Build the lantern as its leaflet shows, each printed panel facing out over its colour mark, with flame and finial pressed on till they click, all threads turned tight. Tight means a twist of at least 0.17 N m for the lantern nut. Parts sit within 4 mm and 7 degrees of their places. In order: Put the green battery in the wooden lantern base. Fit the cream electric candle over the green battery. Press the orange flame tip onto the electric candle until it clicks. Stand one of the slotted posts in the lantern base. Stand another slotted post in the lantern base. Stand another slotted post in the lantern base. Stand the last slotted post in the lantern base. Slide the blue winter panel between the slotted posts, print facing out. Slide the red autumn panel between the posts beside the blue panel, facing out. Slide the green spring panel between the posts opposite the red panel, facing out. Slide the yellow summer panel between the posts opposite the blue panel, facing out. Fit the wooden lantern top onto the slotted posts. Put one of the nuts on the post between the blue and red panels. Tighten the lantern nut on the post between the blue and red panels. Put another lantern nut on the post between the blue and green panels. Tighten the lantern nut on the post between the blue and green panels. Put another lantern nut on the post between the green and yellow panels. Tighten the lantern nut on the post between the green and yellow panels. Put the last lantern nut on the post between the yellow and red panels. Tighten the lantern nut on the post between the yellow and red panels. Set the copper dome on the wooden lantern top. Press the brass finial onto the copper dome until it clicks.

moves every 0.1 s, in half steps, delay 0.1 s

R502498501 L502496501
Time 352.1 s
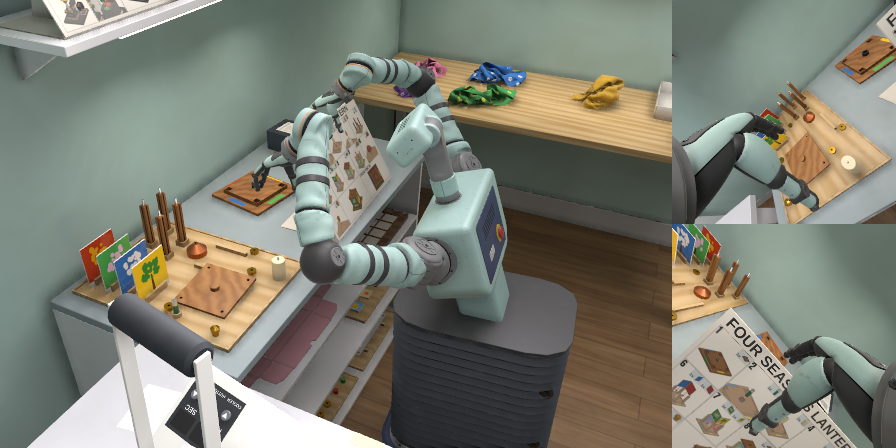C532 R491682661500600500408500538080t513490603i518589604m503590605e564664701 L465680570500600500592500462080t513510603i518411604m503410605e493681502

R504492499 L504492501
R506482498e503486497 L506482498e508484498
R508470498501500502500e509472493 L508470498501500502500e515468494
R510458497e510460493 L512460497e517456493
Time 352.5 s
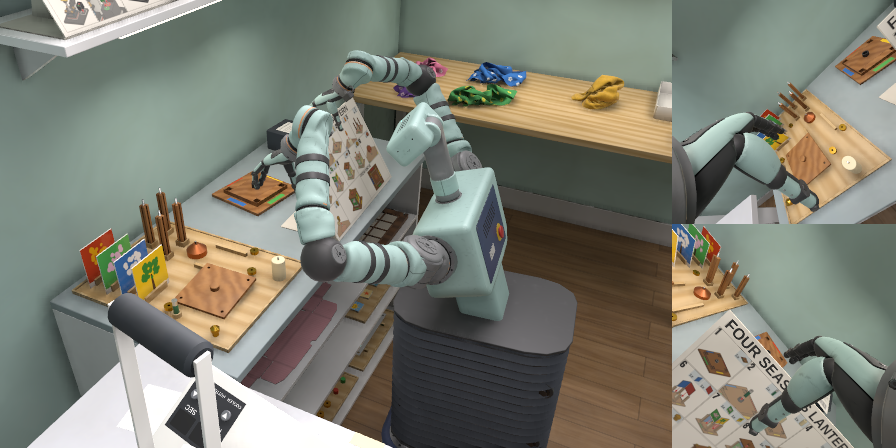C532 R491680661500600500408500538080t513490603i518589604m503590605e564662700 L465677570500600500592500462080t513510603i518411604m503410605e494680502

R508454498e510454491 L510454497501500502500e515450496
R504448499e511448488 L504446501e516444499
R502448501501500502500e509450489 L501448502e513446503
R501452502e509452489 L501452502e513450501
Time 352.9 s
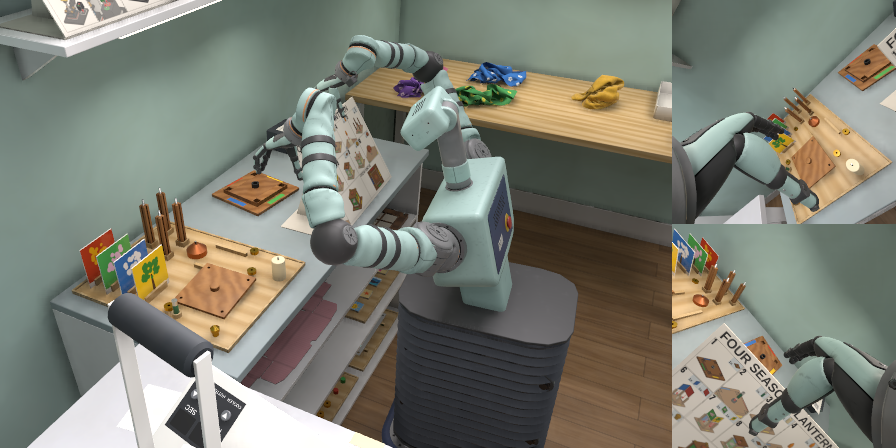C532 R493669660499600500408499538080t513490603i518589604m503590605e568652698 L467667569499600500592501462080t513510603i518411604m503410605e498668501

R501460502e508456492 L502458499e512454499
R502462501e506458492 L504460499e512456497
R502458499e506456490 L504456501e510454499
R504456499e506456490 L502456501e511454501
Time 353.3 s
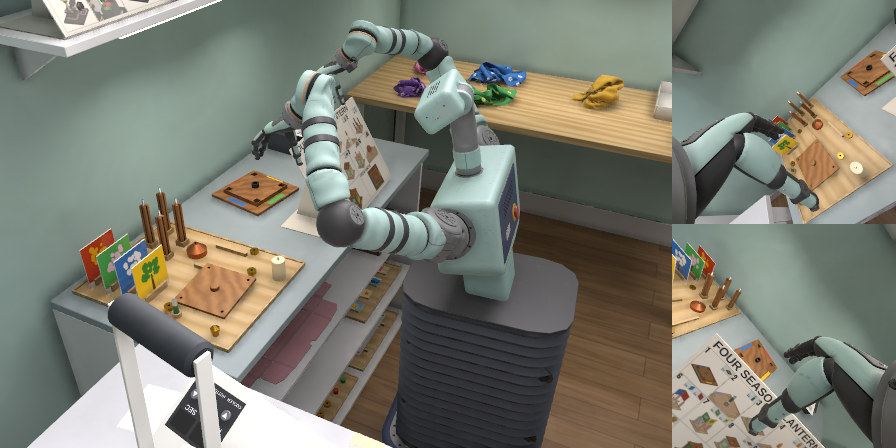C532 R492660660499600500408499538080t513490603i518589604m503590605e570641696 L467658569499600500592501462080t513510603i518411604m503410605e501657500

R502460501e506458492 L502458499e510456499
R501460502e506458490 L502458501e508456500
R502460501e504458491 L501460502e509456502
R502460501500500500500e504460491 L501460502e509458502
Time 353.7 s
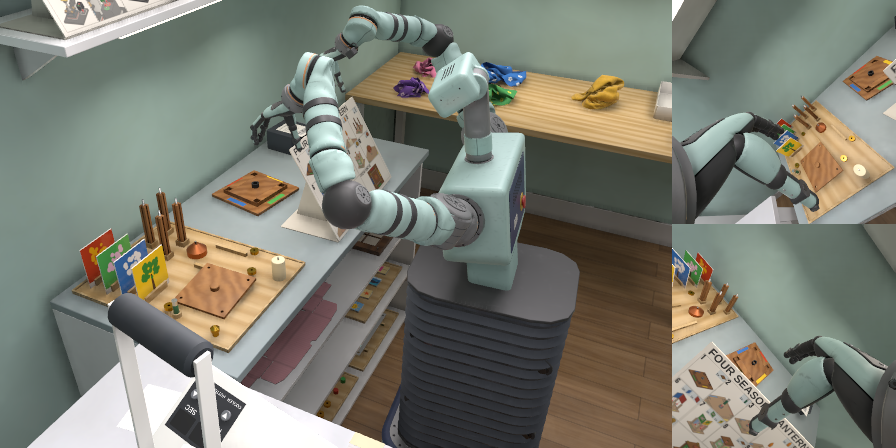C532 R492651660499600500408499538080t513490603i518589604m503590605e572631694 L467648569499600500592501462080t513510603i518411604m503410605e504647500

R502462501e504462491 L502462499e506460500
R501462502e502462491 L502460499e507460502
R500460500e502460491 L502460501e507458502
R502458499e504458491 L501460502e507456502
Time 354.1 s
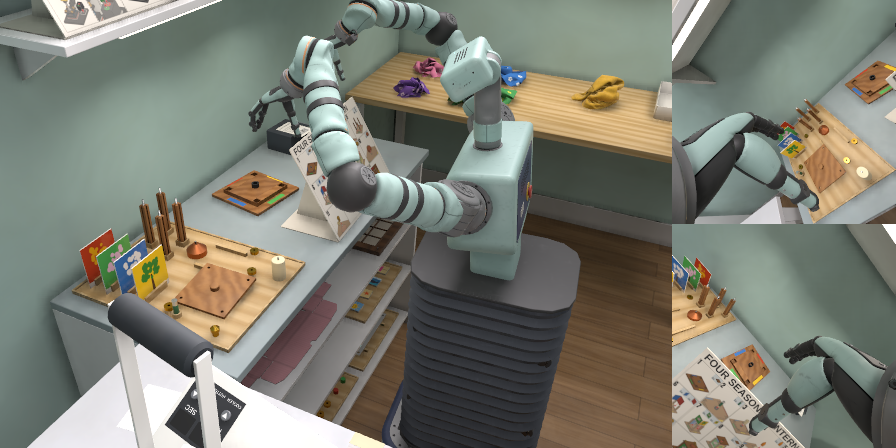C532 R492643660499600500408499538080t513490603i518589604m503590605e574622692 L466640569499600500592501462080t513510603i518411604m503410605e506637500

R502460501500500500500e504458491 L501458502e507456502
R501460502e502460491 L502460501500500500500e505458503
R501460502e502460491 L502458501e505458505
R501462502e502462491 L501462502e505460503
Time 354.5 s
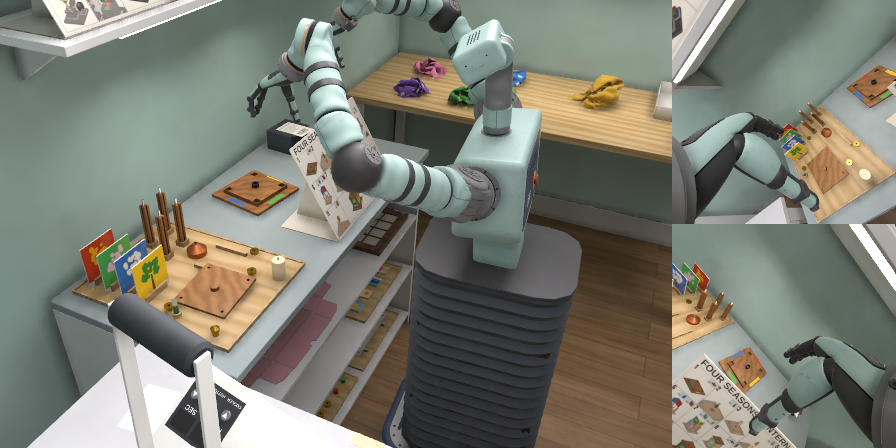C532 R492634660499600500408499538080t513490603i518589604m503590605e575612690 L466632569499600500592501462080t513510603i518411604m503410605e508628500

R501470502e501466496 L500470500e502464501
R501482502499500498500e499472498 L500480500500500500500e502472499
L501490502e500486500
hold
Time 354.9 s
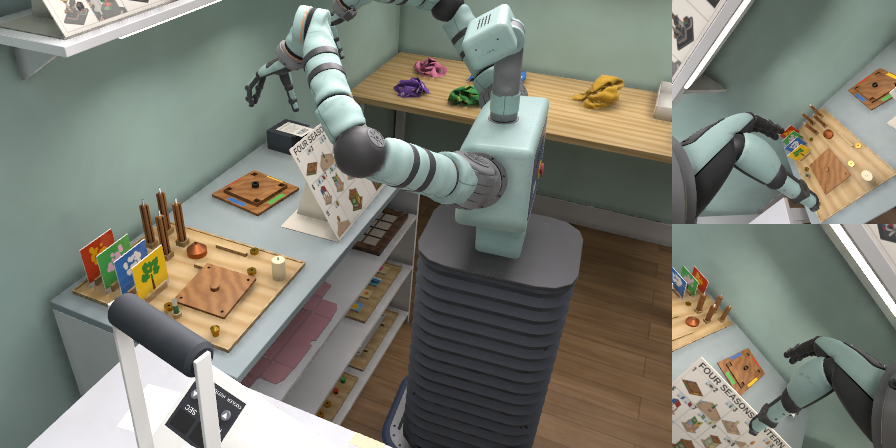C532 R491629661500600500408500538080t513490603i518589604m503590605e576604689 L465627570500600500592500462080t513510603i518411604m503410605e509620500

hold
hold
L504494499500500500500
hold
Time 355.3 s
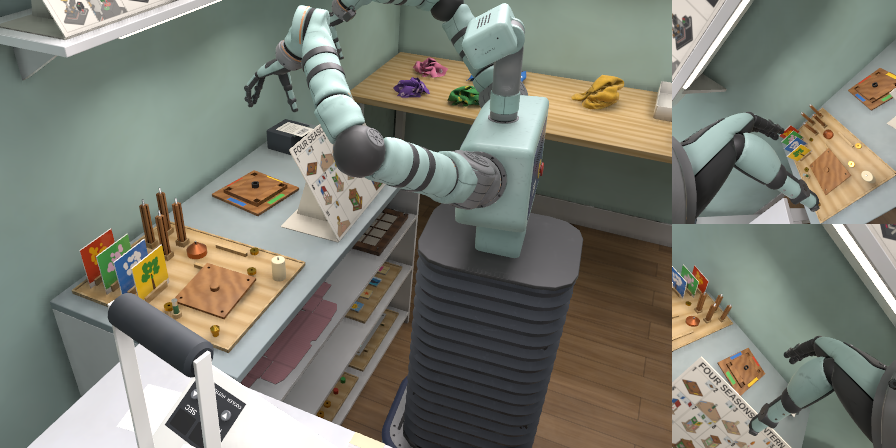C532 R491630661501600500408500538080t513490603i518589604m503590605e575604689 L465627570500600500592500462080t513510603i518411604m503410605e509620500

R504494499
Ri501500500 L504496501
Ri502500500m501500500
Rm502500500
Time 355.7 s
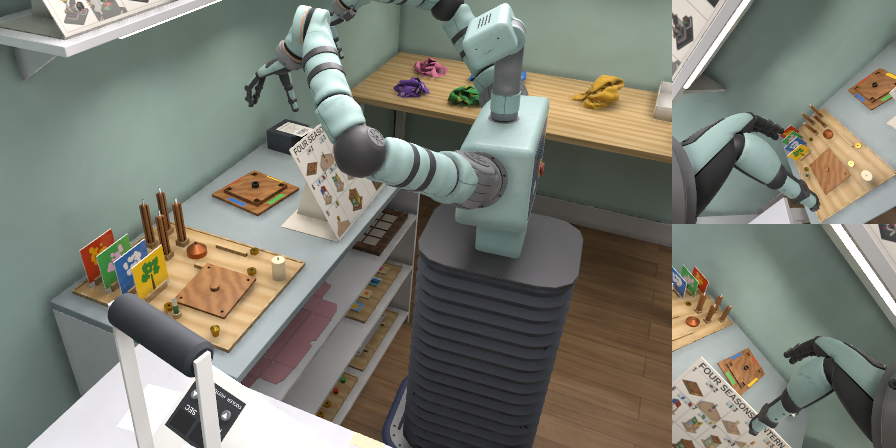C532 R491629661500600500408500538080t513490603i518589604m503590605e575604688 L465627570500600500592500462080t513510603i518411604m503410605e509619500

hold
R504496501
hold
hold
R498526509498506501500t500501500i500496501m500498500
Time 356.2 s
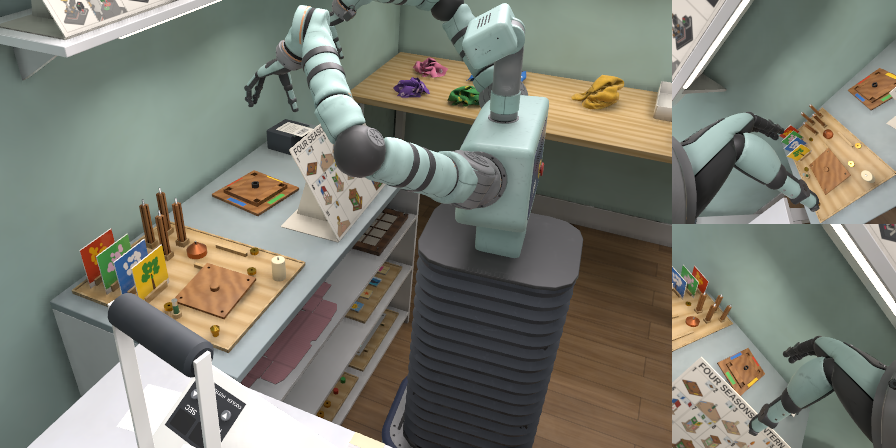C532 R491629661500600500408500538080t513490603i520589604m505590605e575604688 L465627570500600500592500462080t513510603i518411604m503410605e509619500

R490560517498512501500t500507501i500490501m500493500
R484582523500518500500t500512501i500486501m500488500
R479594529501522502500t500515501i500488500m500488500
R476600532501522502500t500513500i500489500m500488500
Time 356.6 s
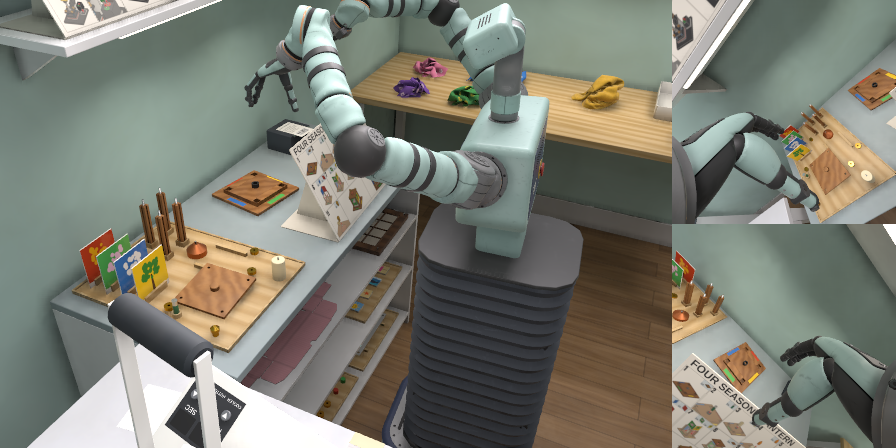C532 R488644665500600500412500548068t513498604i520577606m505581605e573608691 L465627570500600500592500462080t513510603i518411604m503410605e509619500

R475600530500522500500t500512500i500489500m500488500
R473594528500522500500t500513500i500489500m500488500
R470586527501520502500t500512500i500489500m500488500
R471572523501516502500i500494500m500495500
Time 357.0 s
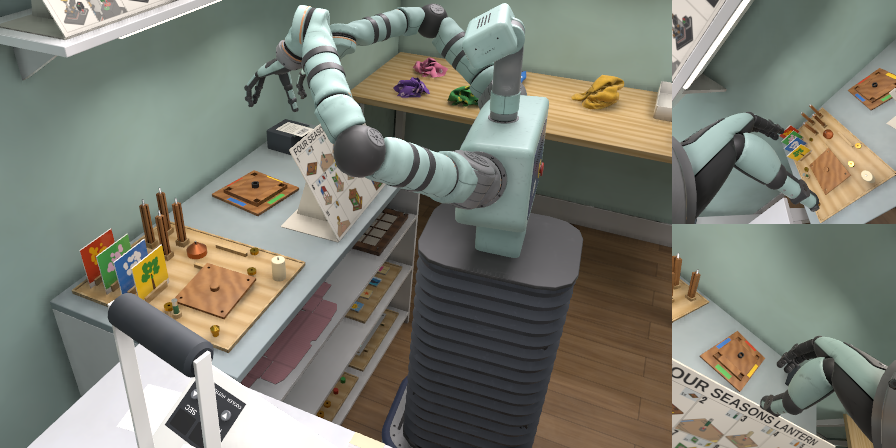C532 R482663671500600500420500560043t513511605i520566606m505568605e567617693 L465627570500600500592500462080t513510603i518411604m503410605e509619500

R474556520501514502500t500503500i500496500m500495500
R487530512t500499500m500499500
Rt501509498i500494499m500494499
R502496501500500500500t500502500i501500500m500498500
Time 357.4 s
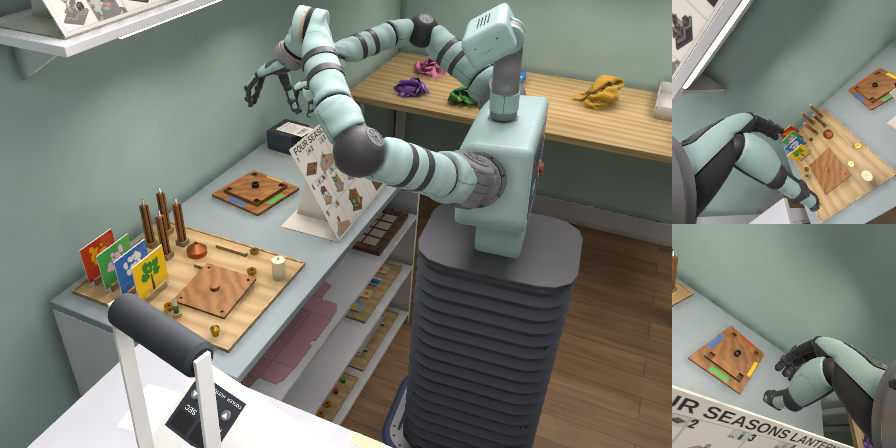C532 R476676675500600500427500568029t513518605i520559606m505561605e561623692 L465627570500600500592500462080t513510603i518411604m503410605e509619500

Rt500509498i500496499m500495499
Rt499497500i500503500m500500501
Ri500502500m500501500
Rt500496501
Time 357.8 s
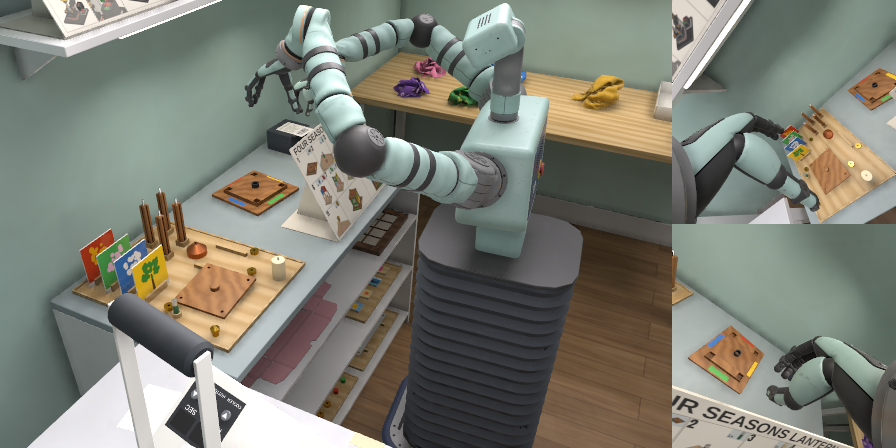C532 R476676675500600500427500568021t513523604i520557605m505557605e561624692 L465627570500600500592500462080t513510603i518411604m503410605e509619500

R504496499t500498501m500501500
R506494500
hold
hold
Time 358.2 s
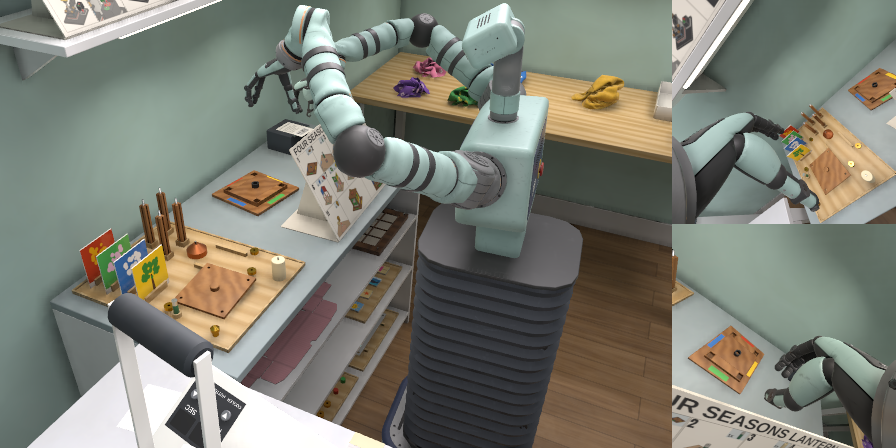C532 R476676675500600500427500568026t512520605i520558605m505559605e561623692 L465627570500600500592500462080t513510603i518411604m503410605e509619500

hold
hold
B501501503
B503503511
B506507523
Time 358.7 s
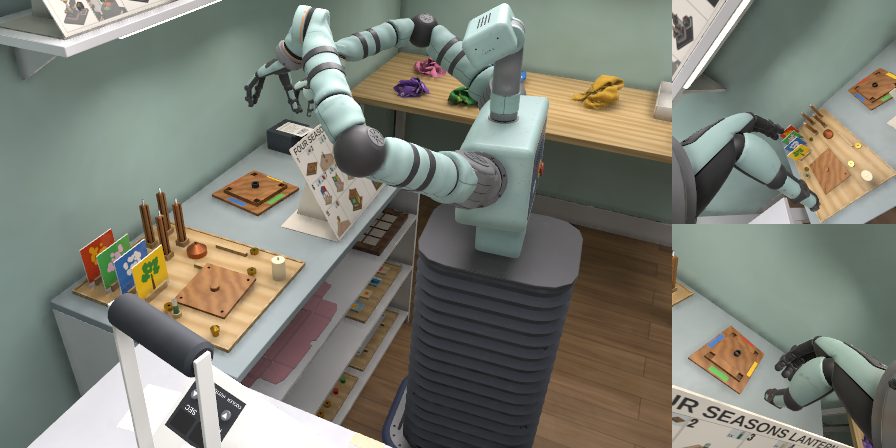C532 R476676674500600500426500568026t512520605i520558605m505559605e561623692 L465627569500600500592500462080t513510603i518411604m503410605e509619499

B509511535
B511514546
B514517556
B516520564
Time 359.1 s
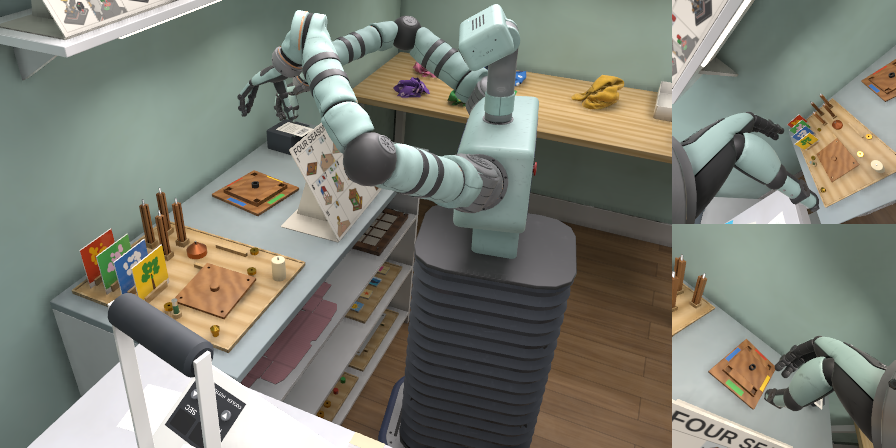C532 R466676663500600499421500562026t512520605i520558605m505559605e545623685 L463627557500600500595500470080t513510603i518411604m503410605e513619488

B517522570
B518524574
B518524576
B518524575
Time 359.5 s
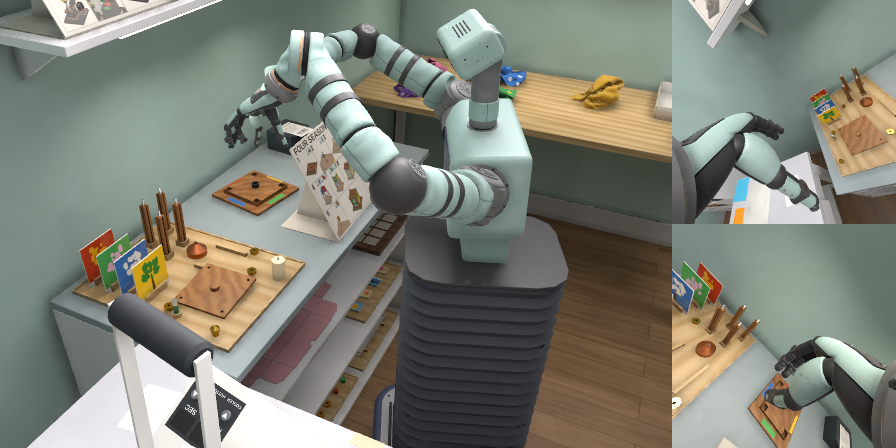C532 R440676622500600500409500542026t512520605i520558605m505559605e515623665 L462627519500600500600500492080t513510603i518411604m503410605e526619466

B518523574
R504496501 B517522569
B515520563
B513517555
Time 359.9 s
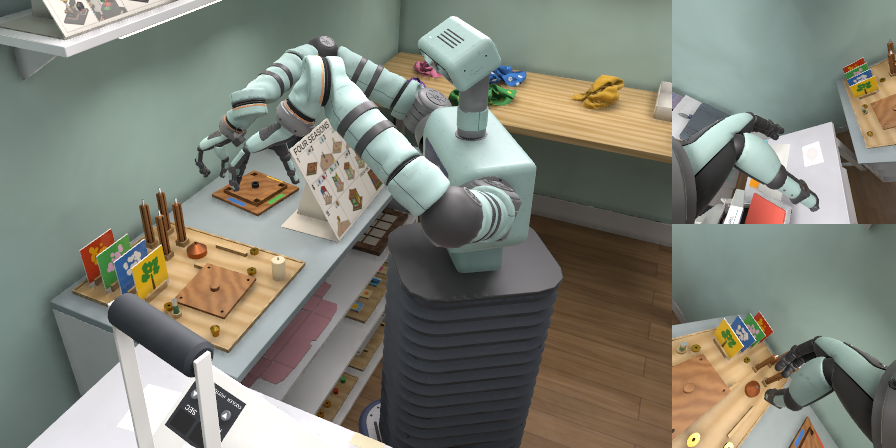C532 R426676584500600500403500523026t512520605i520558605m505559605e489623638 L468627487500600500599500512080t513510603i518411604m503410605e543619445

B511514546
B509511535
B506507522
B503503510
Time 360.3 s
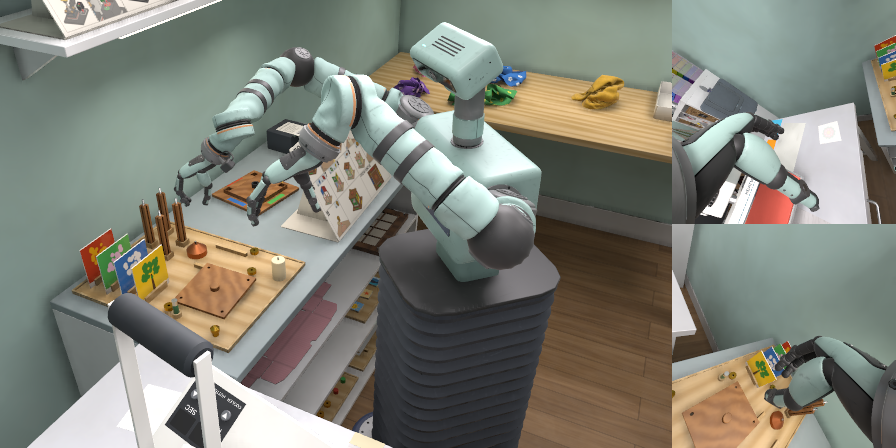C532 R421676549500600500400500506026t512520605i520558605m505559605e476623617 L479627461500600500596500529080t513510603i518411604m503410605e557619435

hold
hold
hold
hold
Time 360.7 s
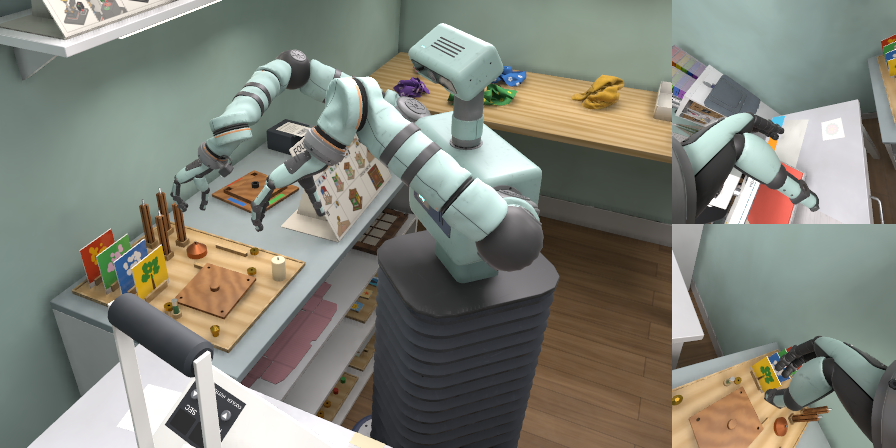C532 R420676546500600500400500505026t512520605i520558605m505559605e474623614 L480627459500600500595500530080t513510603i518411604m503410605e559619434

hold
R490528498500488500500
R477560498500476500500
R464582497500480500500
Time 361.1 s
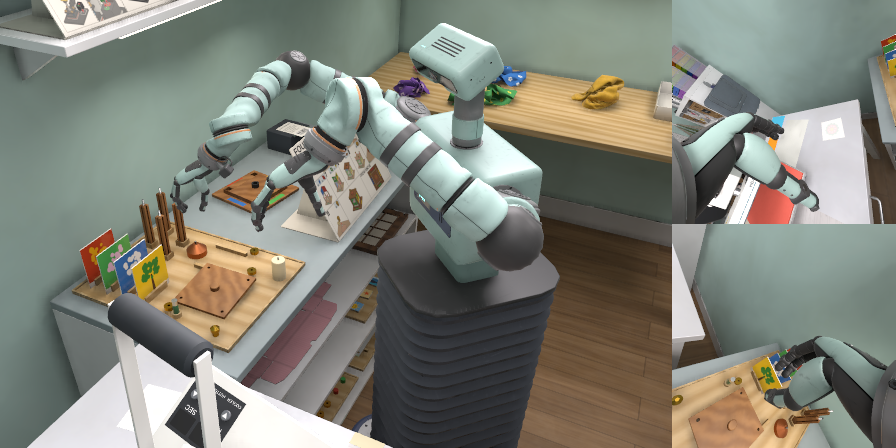C532 R420678546500600500400500501026t512520605i520558605m505559605e473625615 L480627458500600500595500530080t513510603i518411604m503410605e558619434

R458596491499486502500
R459602490
R464604488
R466606489499498502500
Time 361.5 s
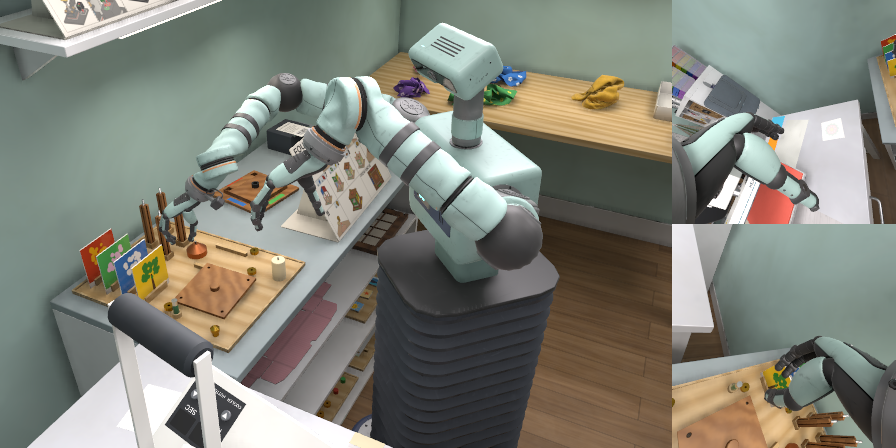C532 R411699544500600500401500490026t512520605i520559605m505559605e469638611 L479627459500600500595500530080t513510603i518411604m503410605e558619434

R468604492
R474596495499498502500
R479582497499496502500
R487566499
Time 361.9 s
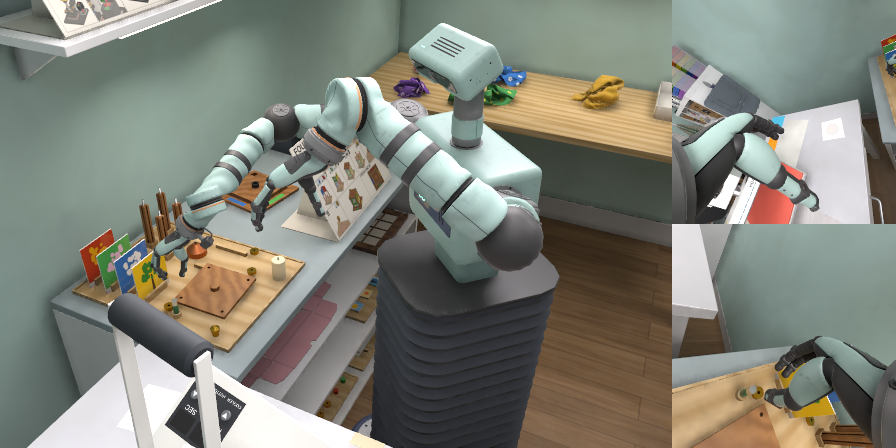C532 R403722541501600500401501489026t512520605i520559605m505559605e467654603 L480627459500600500595500530080t513510603i518411604m503410605e559619434

R496550500
R499526502
R501504503
hold
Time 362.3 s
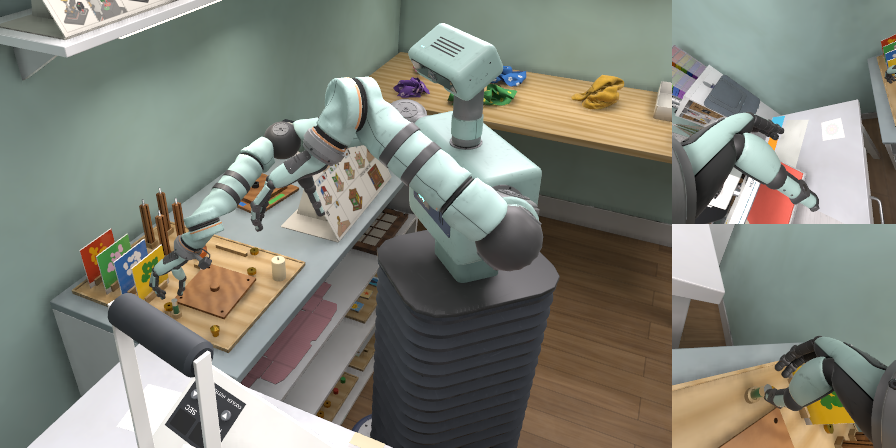C532 R401733541500600500401500487026t512520605i520559605m505559605e467663600 L480627459500600500595500530080t513510603i518411604m503410605e559619434

hold
R505502509
R507508514
R506514511498498499500
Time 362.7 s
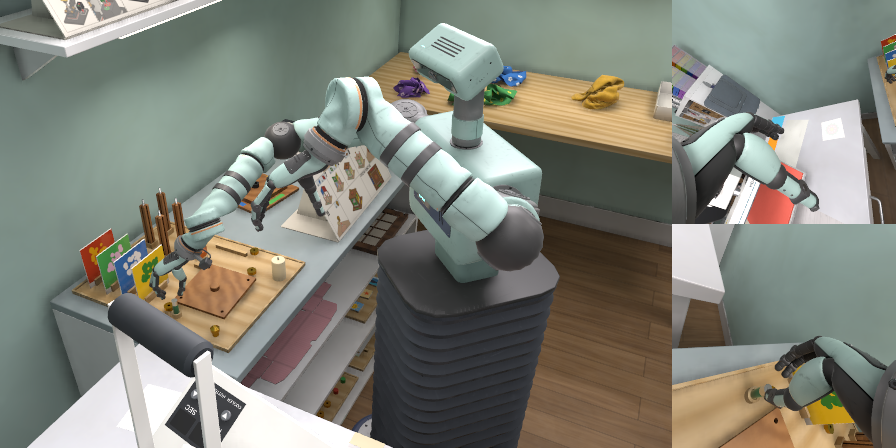C532 R401734542500600500401500487026t512520605i520559605m505559605e467663601 L480627459500600500595500530080t513510603i518411604m503410605e559619434

R504520506
R501522503500500500500
R502520501
R504514502
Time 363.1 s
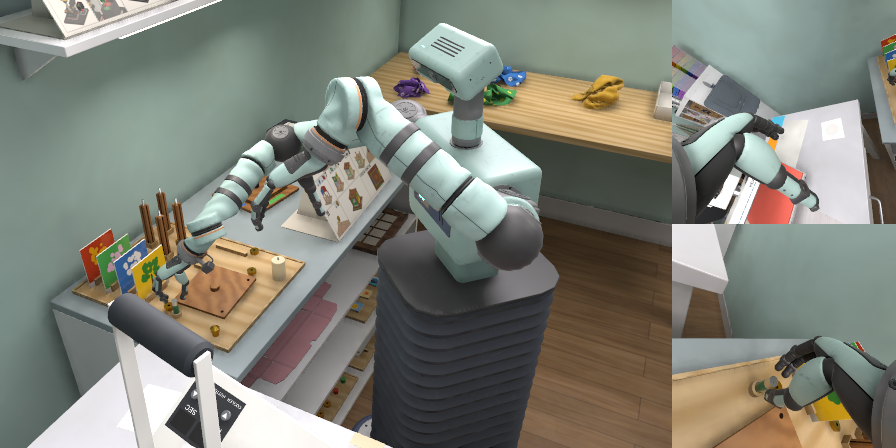C532 R402738543500600500401500487026t512520605i520559605m505559605e467665601 L480627459500600500595500530080t513510603i518411604m503410605e559619434

R504508502t500504500i500498500m500497500
R501504503t500506500i500496500m500495500
Ri500495500m500495500
Rt500505500i500495500m500495500
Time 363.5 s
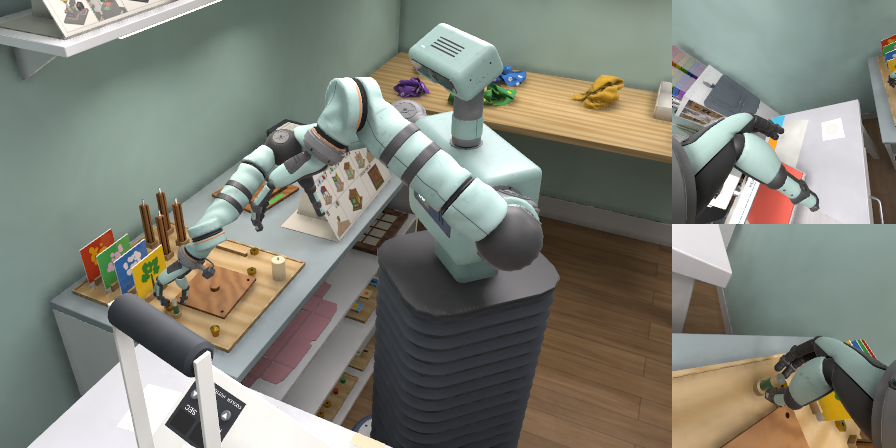C532 R402741543500600500401500487021t513523605i520557605m505557605e468667600 L480627459500600500595500530080t513510603i518411604m503410605e559619434

R504496502t500505500i500495500m500495500
Rt500505500i500495500m500495500
Rt500505500i500495500m500495500
Rt500500499i500499500m500495500
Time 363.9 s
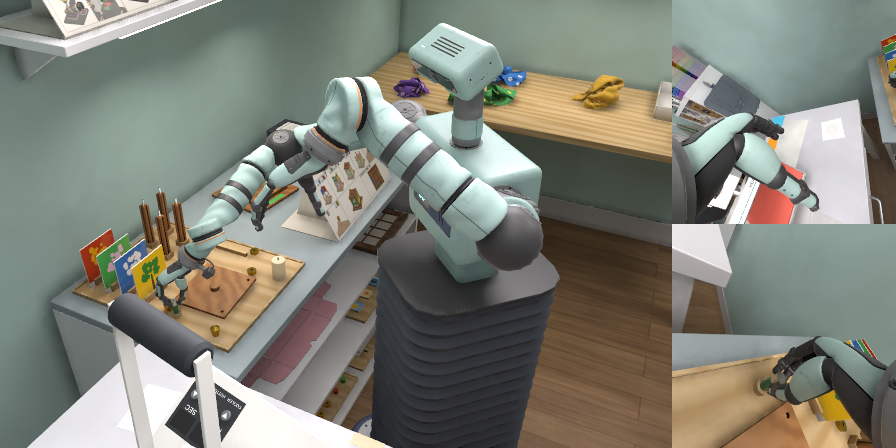C532 R402741543500600500401500487010t513528605i520551605m505551605e468667600 L480627459500600500595500530080t513510603i518411604m503410605e559619434

hold
Rt501507498i499497499m500498499
Rt501513497i499495499m500498498
Rt501512497
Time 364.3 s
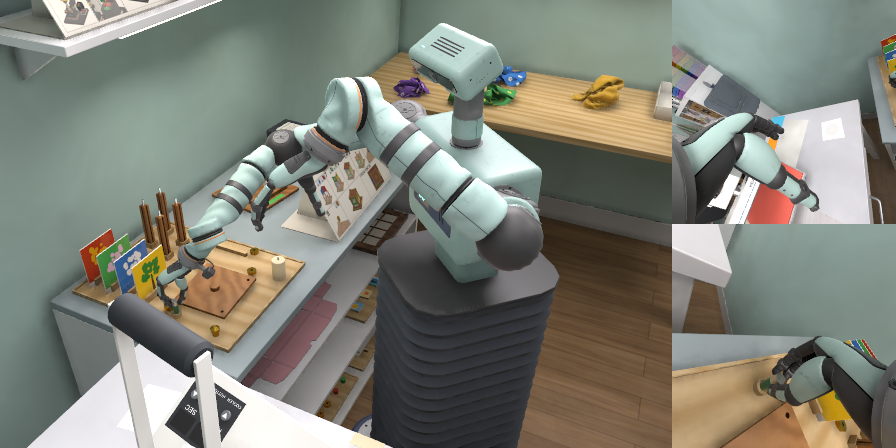C532 R402741543500600500401500487009t513527604i520550606m505547606e468667600 L480627459500600500595500530080t513510603i518411604m503410605e559619434

Ri499494498m500496498
R501492503i499493497
R501488503
R504484502
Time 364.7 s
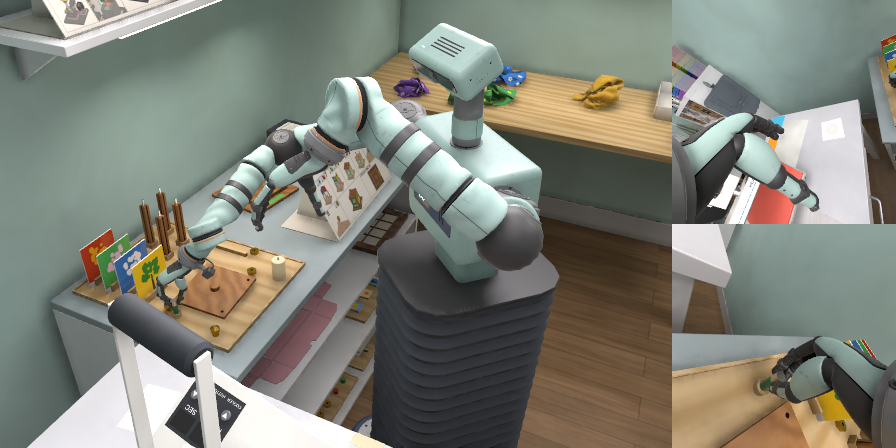C532 R402741543500600500401500487006t513531604i521551606m505548605e468667600 L480627459500600500595500530080t513510603i518411604m503410605e559619434

R504482502
R501476503
R504472502
R504480502
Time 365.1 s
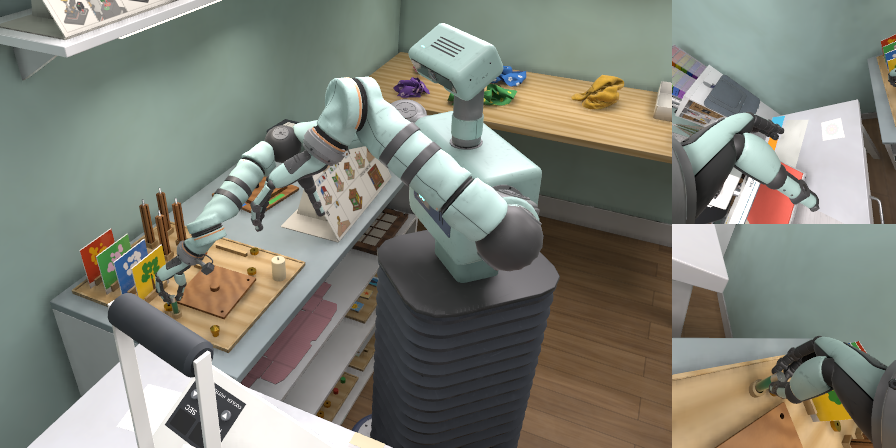C532 R401738543500600500401500487005t512531604i521550605m505548605e467665601 L480627459500600500595500530080t513510603i518411604m503410605e559619434

R501490503
hold
hold
R511492534500504500500
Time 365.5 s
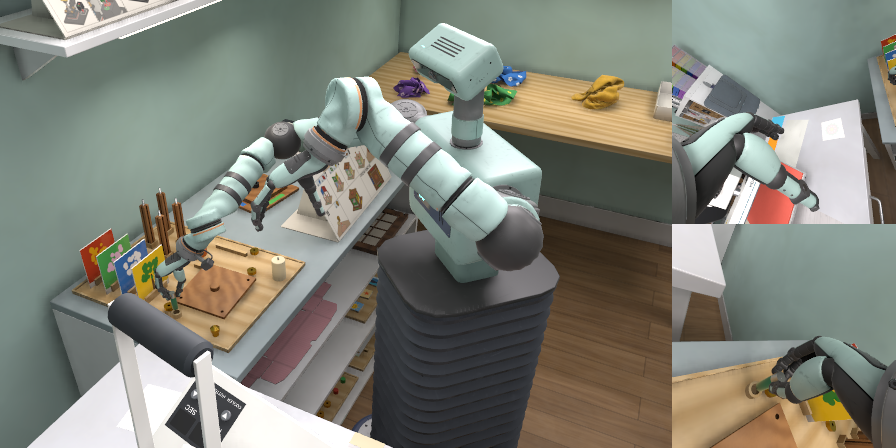C532 R402735543500600500401500487005t512531604i521550605m505548605e467663602 L480627459500600500595500530080t513510603i518411604m503410605e559619434

R518488570500510500500
R524486595500516500500e502476587
R529484610500520500500t502511497i498492498m499496498
R528484616500522500500t502513496m499495498
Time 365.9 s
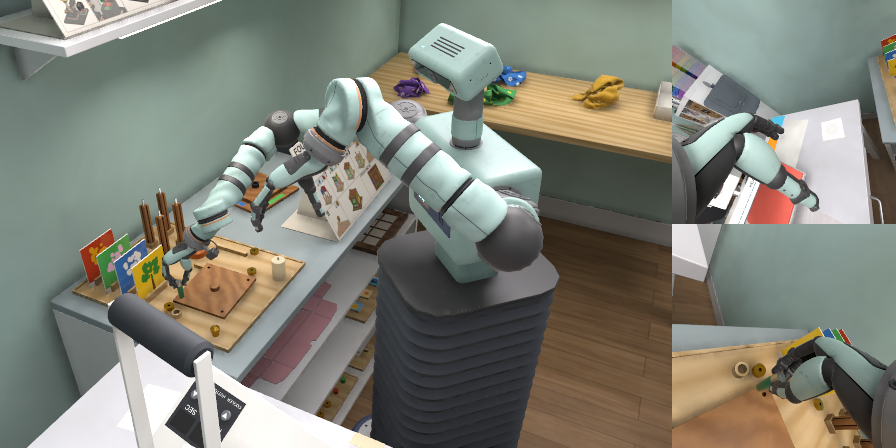C532 R405734555500600500400500494005t512531604i521550605m505547605e467659614 L480627458500600500595500530080t513510603i518411604m503410605e559619434

R528486616500524500500i498491497m500495497
R528486616501528498500
R528486616501532498500i497490496m500496498
R530488617501536498500
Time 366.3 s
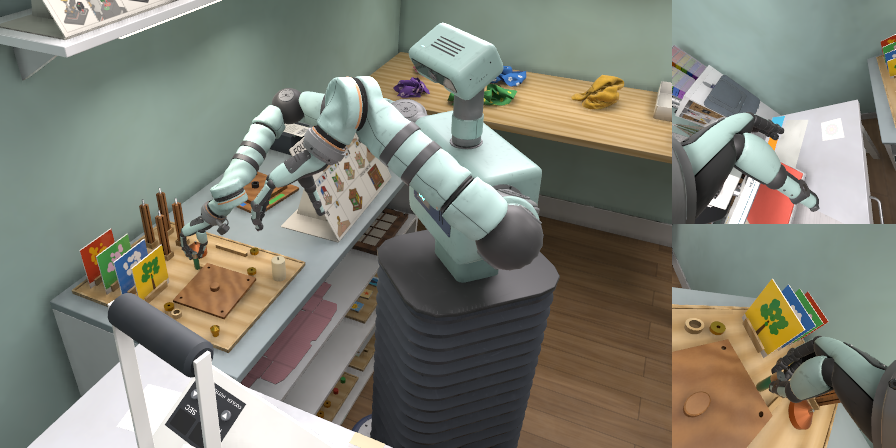C532 R410731580499600500401499512004t513531604i521550606m505546604e471653634 L480627459500600500595500530080t513510603i518411604m503410605e559619434

R530488617501540498500
R528490616500544500500
R528492616502548501500
R530492617503552499500
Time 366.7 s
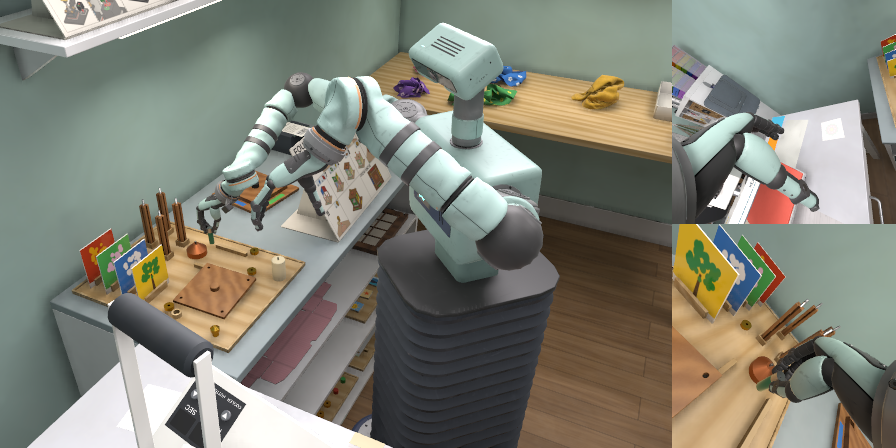C532 R416729605499600499408499540004t513531604i520551606m505546604e478648648 L480627459500600500595500530080t513510603i518411604m503410605e559619434

R528494616501556498500
R528496616500558500500
R528496616502556501500
R528496616503554499500
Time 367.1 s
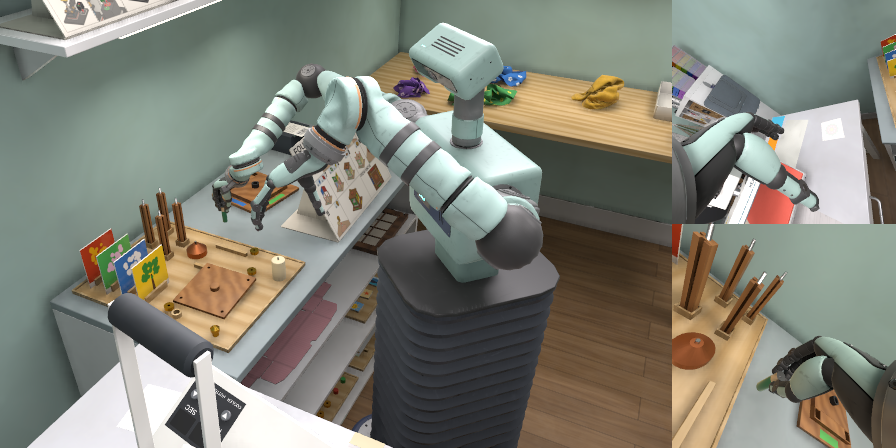C532 R422728631498600500432499573004t513531604i520551606m505546604e486646658 L480627459500600500595500530080t513510603i518411604m503410605e558619434

R528496616503550499500m500498499
R528496616502544501500
R529496615502538501500
R529492615502532501500t502511496
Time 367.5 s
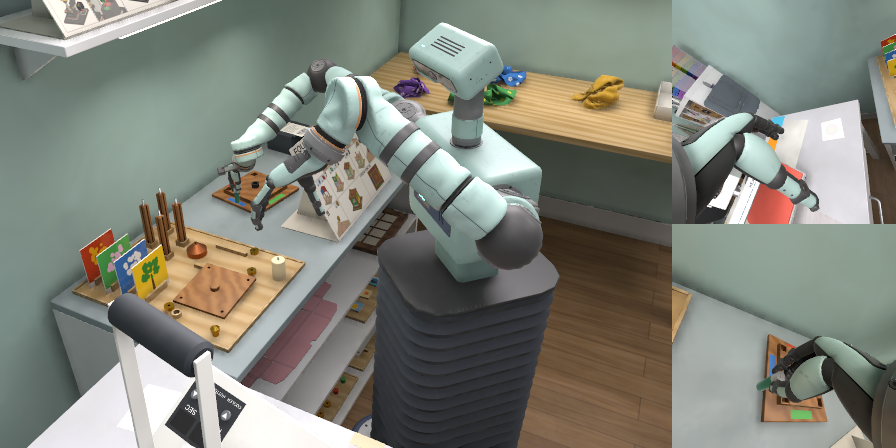C532 R427728656499600501463499593004t513531604i520551606m505546604e493645665 L480627459500600500595500530080t513510603i518411604m503410605e558619434

R528492610502526501500t501510497i498491497m500499500
R525492599502520501500
R521492584503514499500
R515502558503508499500
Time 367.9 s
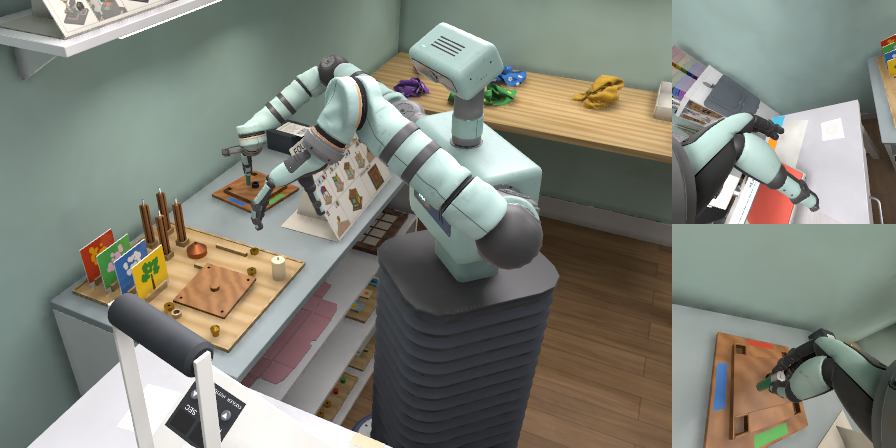C532 R433727680498600502483498599005t512531605i520551606m505547605e500644671 L480627459500600500595500530080t513510603i518411604m503410605e558619434

R511510534
R507508514
hold
hold
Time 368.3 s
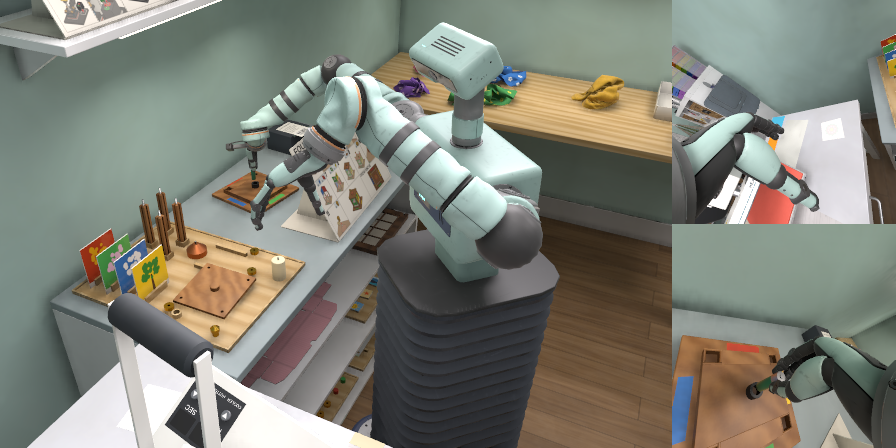C532 R435729689499600503487497599005t512531605i520551606m505547605e501645672 L479627459500600500595500530080t513510603i518411604m503410605e558619434

hold
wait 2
R502496496
hold
R503496497
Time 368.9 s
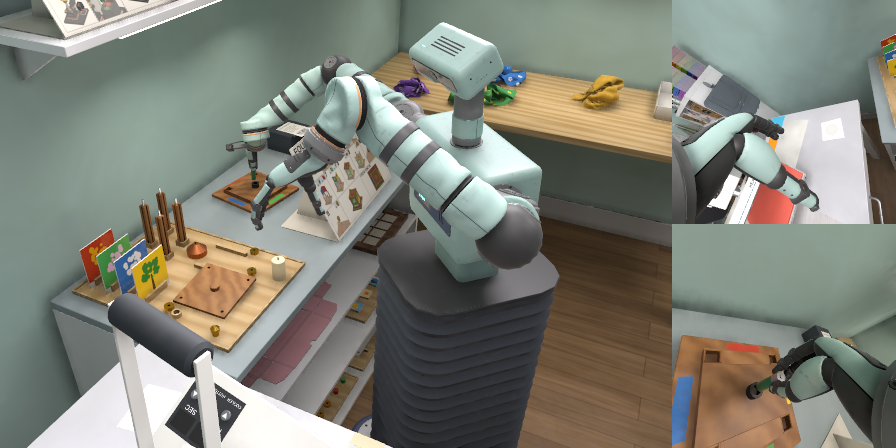C532 R435729689499600503487497599005t512531605i520551606m505547605e501645672 L480627459500600500595500530080t513510603i518411604m503410605e558619434

hold
hold
R505500503
R506504505
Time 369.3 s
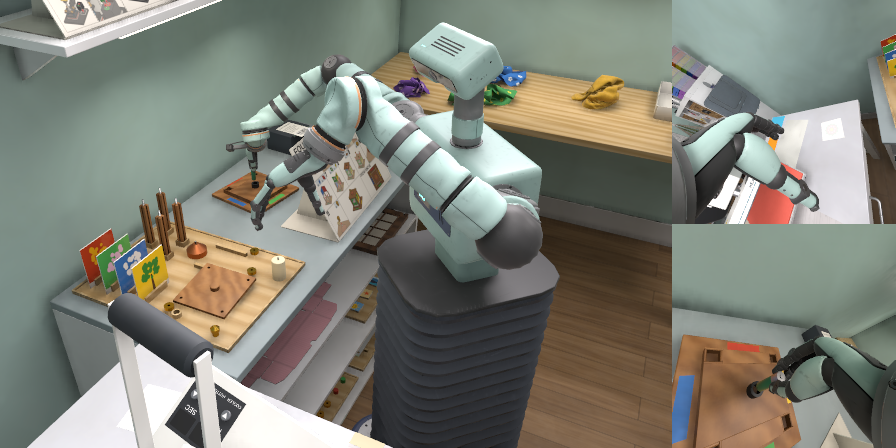C532 R435729689499600503487497599005t512531605i520551606m505547605e501645672 L480627459500600500595500530080t513510603i518411604m503410605e558619434

R505508503
R504510500
hold
hold
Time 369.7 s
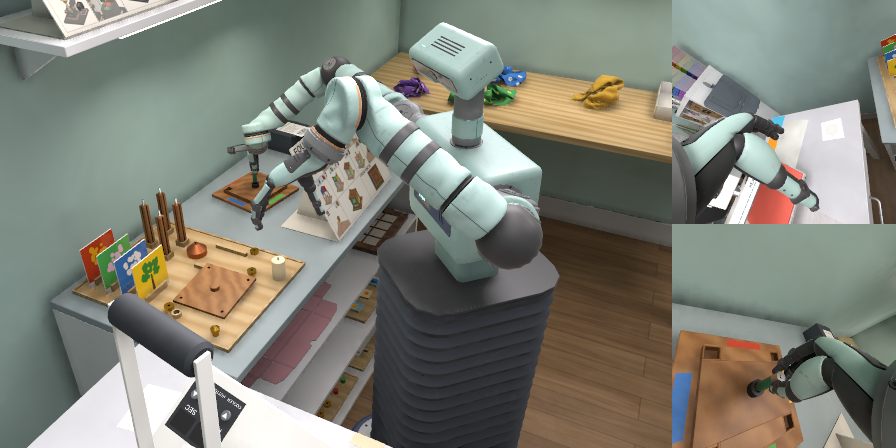C532 R436732690499600503486497599005t512531605i520551606m505547605e501646672 L480627459500600500595500530080t513510603i518411604m503410605e558619434

hold
R503500499
R503504499
R503504499
R503504499
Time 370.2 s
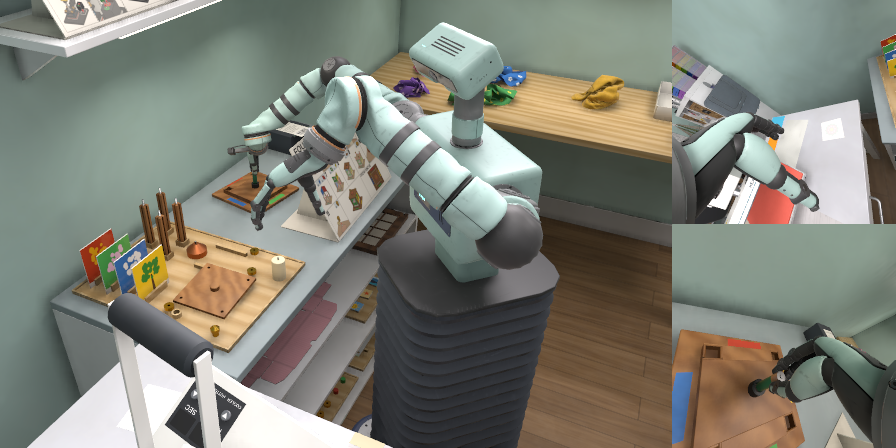C532 R436733690499600503487497599005t512531605i520551606m505547605e501647671 L480627459500600500595500530080t513510603i518411604m503410605e558619434

hold
hold
hold
R501502498
R501508498
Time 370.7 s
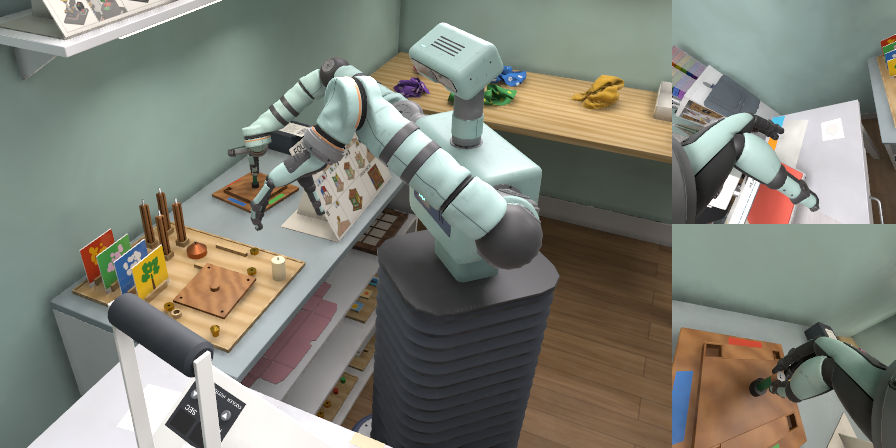C532 R436734690499600503487497599005t512531605i520551606m505547605e500647671 L480627459500600500595500530080t513510603i518411604m503410605e558619434

R503510499
R502506501t501507497i499492497
Rt500502499i500497499m500499500
Rt500499500i500501500m500501500
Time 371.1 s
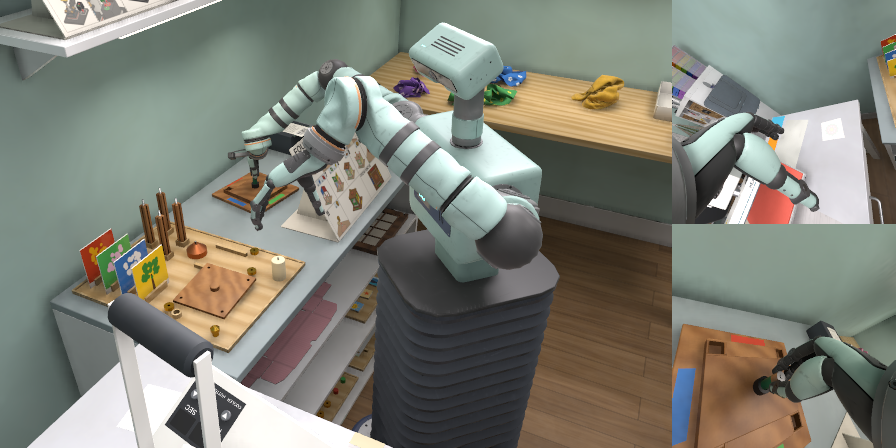C532 R435736690499600503487497599005t512531605i520551606m505547605e499648671 L479627459500600500595500530080t513510603i518411604m503410605e558619434

Rt500499500i499502500m500502500
Rt500499500i499502500m500503500
Rt500498500i500502500m500503500
Rt500494500i500506500m500507500
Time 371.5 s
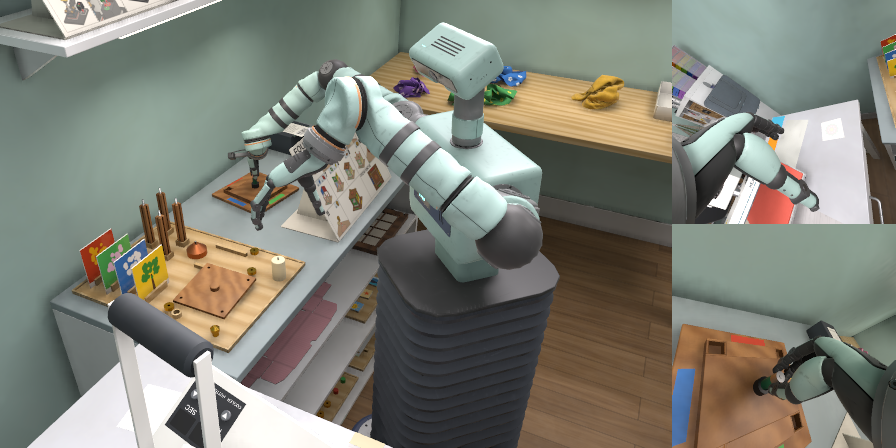C532 R435736690499600503487497599009t512529605i520553606m505549605e499648671 L480627459500600500595500530080t513510603i518411604m503410605e558619434

Rt501495500i500505500
Ri500501500
hold
Rm501500500
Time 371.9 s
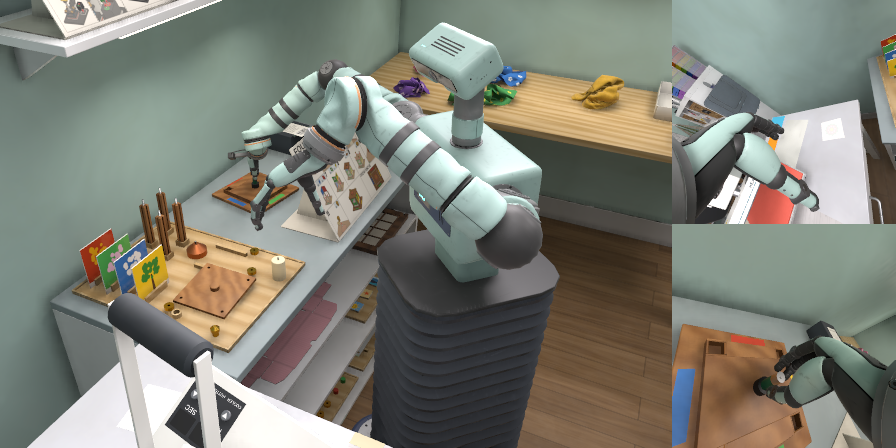C532 R435736690499600503487497599019t513524605i520557606m505555605e499648671 L480627459500600500595500530080t513510603i518411604m503410605e558619434

hold
hold
R504470491t500495500i500504500m500505500
R506446477t500489500i500510500m500511500
R510448441t500485500i500514500m500515500
